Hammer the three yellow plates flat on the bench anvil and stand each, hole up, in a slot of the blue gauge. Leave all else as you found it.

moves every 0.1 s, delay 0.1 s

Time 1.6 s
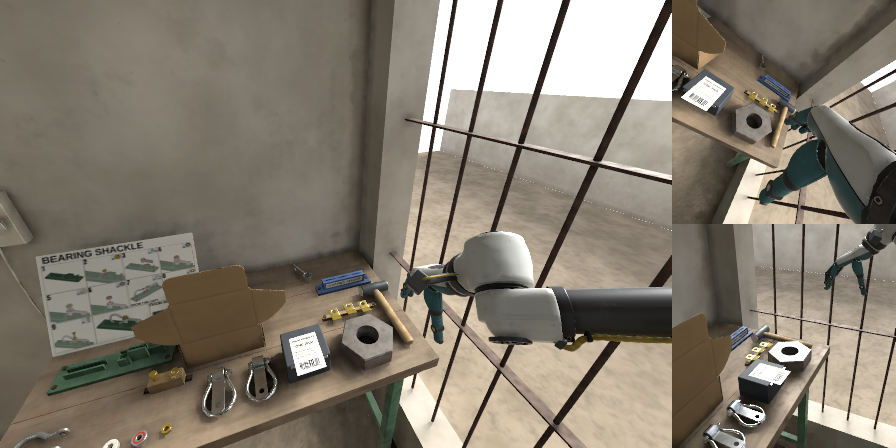C529 R545601345500600500473500596096t515488623i521606624m504606625r487607622l472604602e616535274

R498476500e500476499
R498478499e500478500
R498482500e501482501
R498488500e501489500
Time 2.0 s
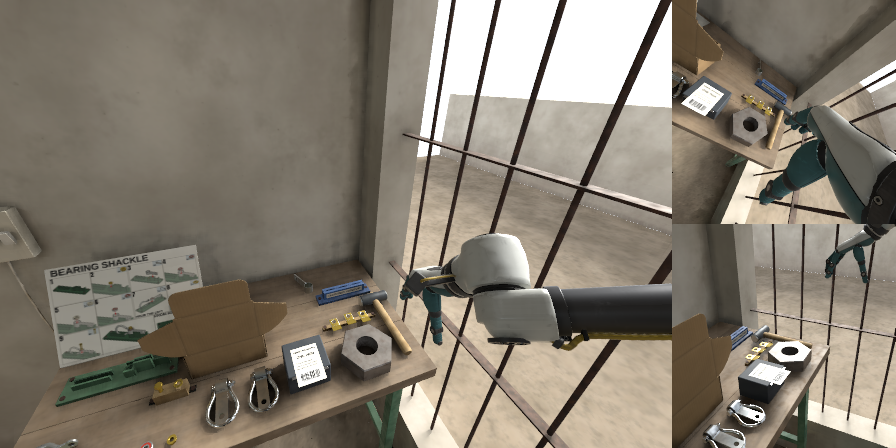C528 R545601346500600500473500596096t515488623i521606624m504606625r487607622l472604602e615533275

hold
R498499500499500500500
hold
hold
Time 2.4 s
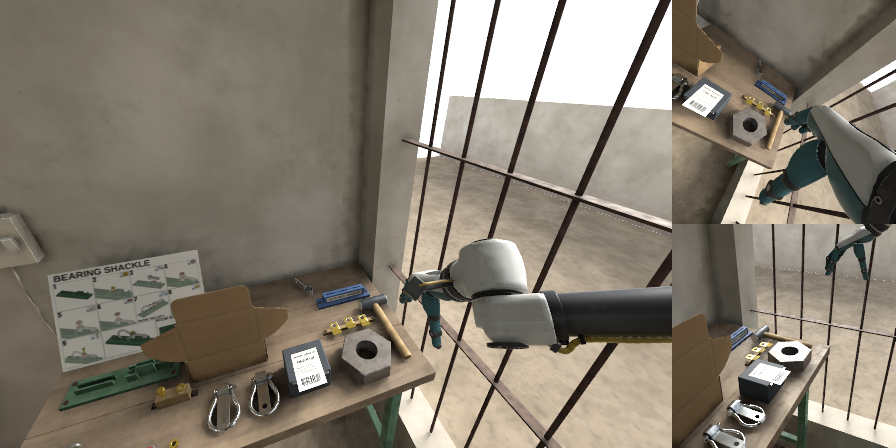C528 R545603346500600499473501596096t515488623i521606624m504606625r487607622l472604602e615532276

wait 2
Rm500499500
Ri498500500m500485500r500492501l500499501
Ri496500500m500453485r500462496l502480507
Ri495500500m501444465r502437471l505448499
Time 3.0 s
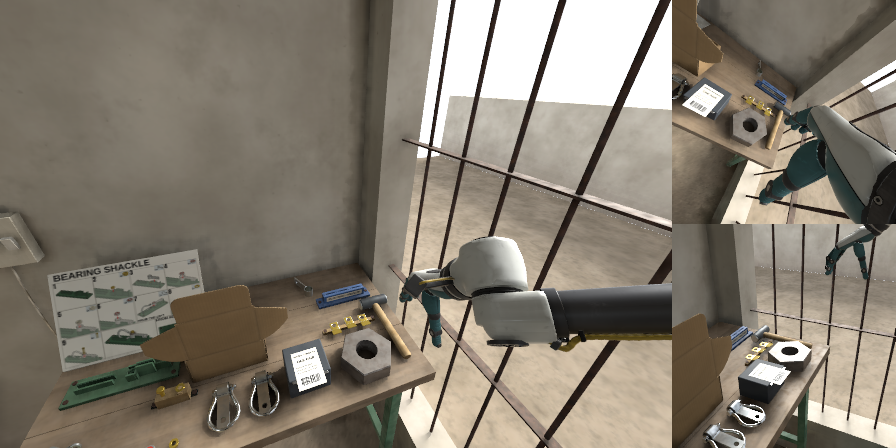C528 R545603346500600499473501596096t515488623i521606624m504603625r487605622l472604602e615531276

Rm502456453r502445450l507437472
Ri498500500m502481463r502471451l505457452
Rr501494471
Rl500500481
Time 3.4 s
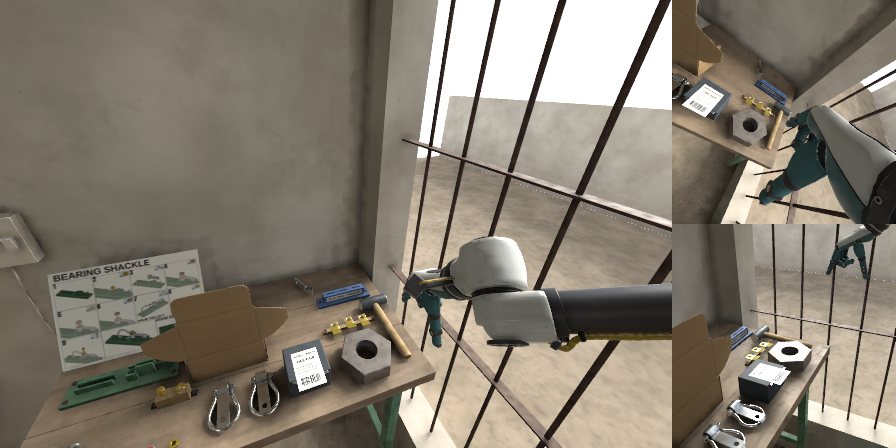C528 R545603346500600499473500596071t515488623i516604624m506545581r489540577l479539580e615531276

Rr501501497
R505498502500500499500t500511501i499489501l501500498
R516498507500501497500r500501499
R528502511499501496500t500513501i500487501
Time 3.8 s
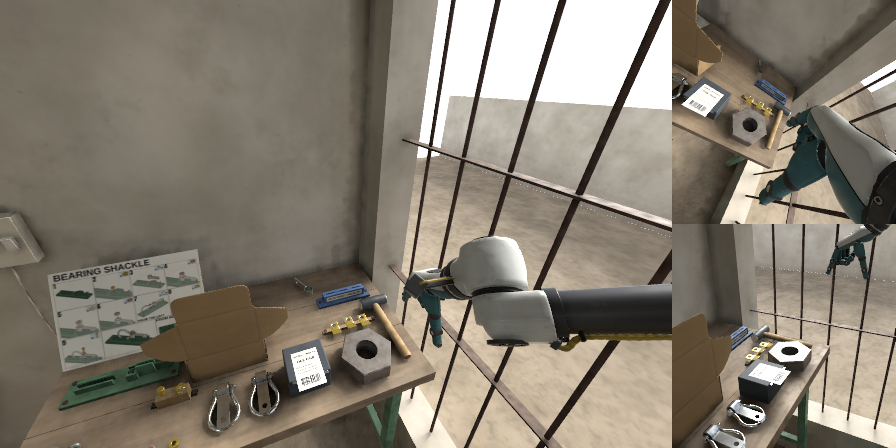C528 R546603346501600499473501596068t515490624i515603625m506543575r490540567l478539561e616533275

R537510511496499495500t500510497i500487490
R537519507492495496500t500512490i500487486
R524527499488488498500t501513483i501489483
R511533493485482501500t501509485i501496492
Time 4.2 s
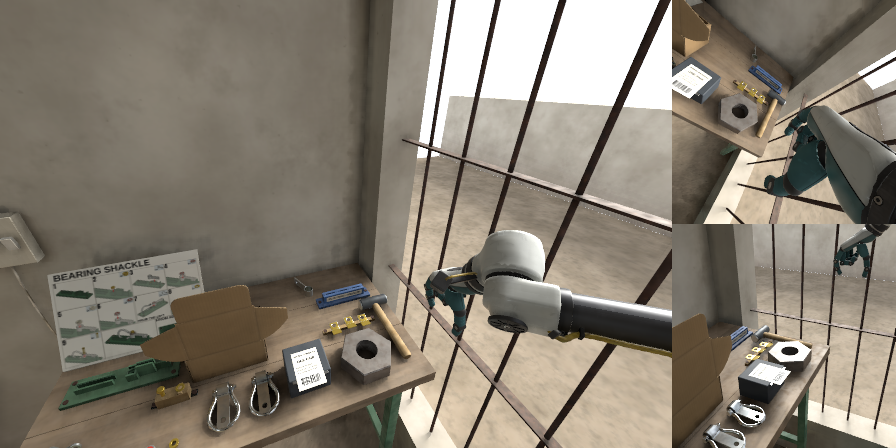C528 R560607350506600494471507595041t515507622i515582617m506543575r490540566l479539560e621555271

R504530491486481502500t500504492i501497496
R498518494491486503500t500504497i501497499
R493509497496491503500t499502500m500500499l500500499
R492505498498493503500t500500499i500498499
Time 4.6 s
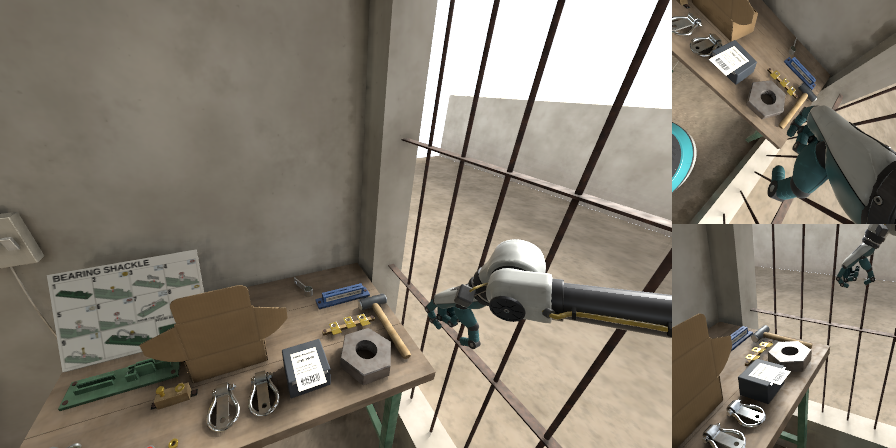C528 R563619346506597477448523582028t516517607i516576608m506543575r490540566l479539560e617539276

R493505497498493502500t500502499i500497499
R493505496497493502500t500501499i499500500
R493505496497493503500
R492504496498493503500
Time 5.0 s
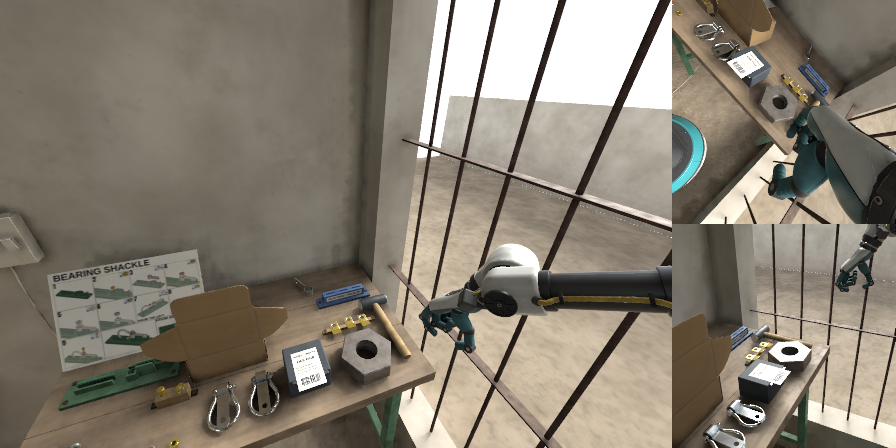C528 R561622345506597475440524576025t516518606i516574607m506543574r490541566l479539559e612531280

R492504497498494503500
R494505496497494502500
R494505496497493502500
R493504496498493502500
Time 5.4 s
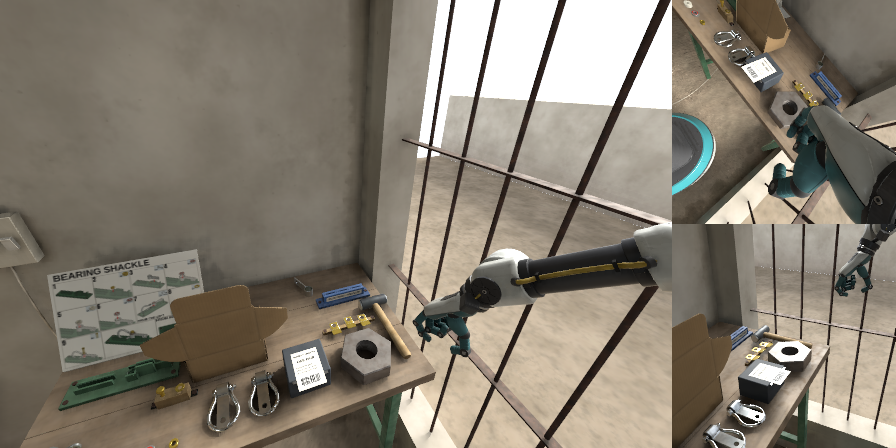C528 R558624343504596471432524569026t516518606i516575608m506543574r490541566l479539559e603521287

R490503496499493503500
R490501496499493503500
R492500496500495503500
R496499497500497502500
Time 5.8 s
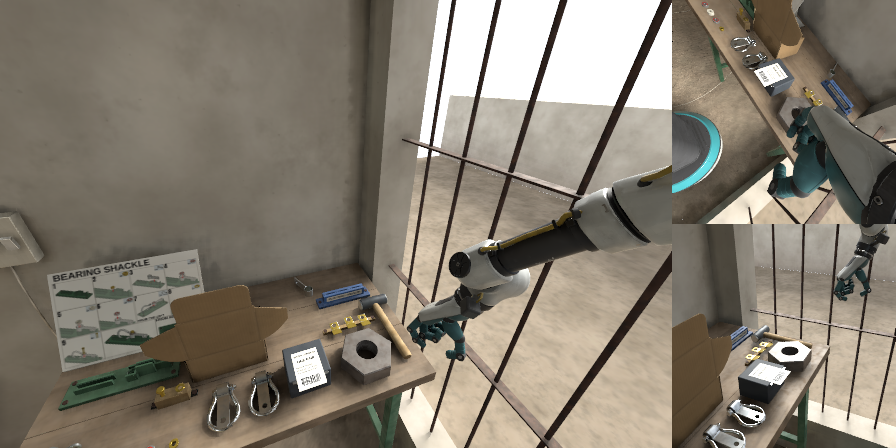C528 R555626342504595470425523562026t516518606i516575608m506543574r490541566l479539559e589513296

hold
hold
hold
hold
